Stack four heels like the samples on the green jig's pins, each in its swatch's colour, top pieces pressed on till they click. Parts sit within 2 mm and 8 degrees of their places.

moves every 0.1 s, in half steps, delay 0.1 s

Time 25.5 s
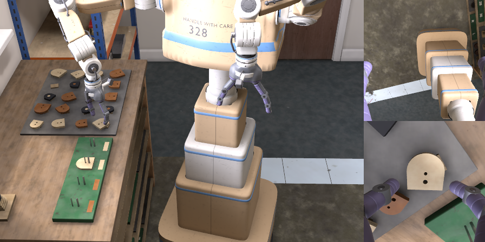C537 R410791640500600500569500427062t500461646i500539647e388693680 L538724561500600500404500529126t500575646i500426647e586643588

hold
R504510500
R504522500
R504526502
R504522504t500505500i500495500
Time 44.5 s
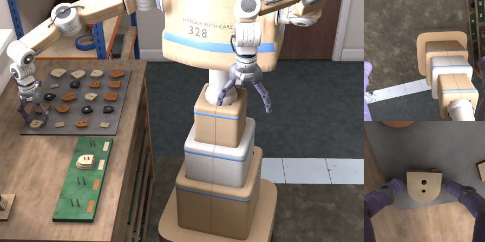C537 R349796643500600500596500471050t500466646i500533647e391703669 L537724561500600500404500529126t500575646i500426647e586643588

Rt500506500i500495500e503502486
R504496502500500500500t500506500i500495500
Rt500503499i500496499
R506494504t500505498i500490497
R506480504
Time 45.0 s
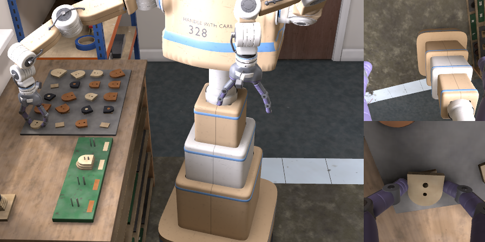C537 R349798643500600500596500471039t500473647i500529647e392703668 L538724561500600500404500529126t500575646i500426647e586643588

R506462502500502500500t500507498i500490498
R511440489500510500500
R524432472500522500500
R544446439500540500500
R561472409500556500500e512490447
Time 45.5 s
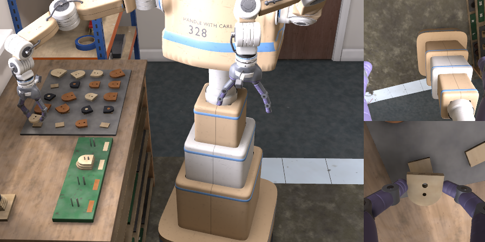C537 R351787640500600500593500464038t500473646i500528647e390697672 L537724561500600500404500529126t500575646i500426647e586643588

R570488395500564498500e522494424
R570494393500566500500e532496413
R572496390500568500500e545500402
R573498396500566500500e555504398
R577496402498564500500e559510405
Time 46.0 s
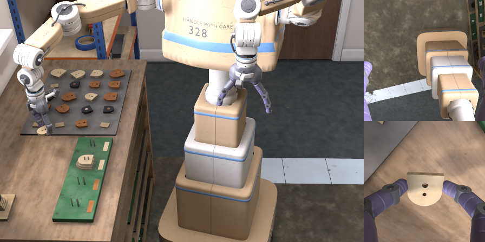C537 R367784613500600501560501420038t500473646i500528647e396695654 L537724561500600500404500529126t500575646i500426647e586643588

R585496407498566500500e564510415
R597498425500564500500e556504438
R604496436498560500500e539498455
R589496457498544500500e526498470
R568498473500524500500e526492476
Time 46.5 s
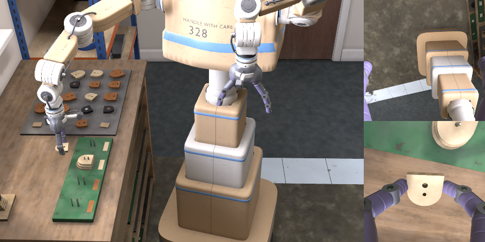C537 R389784589500600500506500400038t500473646i500528647e408696636 L538724561500600500404500529126t500575646i500426647e586643588

R547498484500510498500e521496480
R533494490
R518496497498502500500
hold
R504496504500500500500
